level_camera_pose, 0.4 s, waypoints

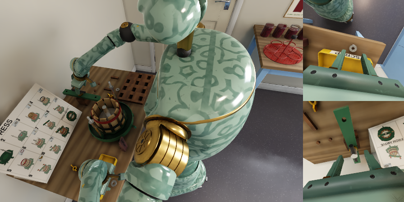R -467 674 619, -41 90 12, -27 0 -96, 60. L -235 768 126, 0 100 1, -27 1 -96, 45. Base. Camera 1628, -5 80 60, 100 6 0
R383669405459590512473500404060 L441692282500600501473501404045 B500500500

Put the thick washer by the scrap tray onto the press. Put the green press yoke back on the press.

R378681407460591512472500404060 L442703282501600500473500404045
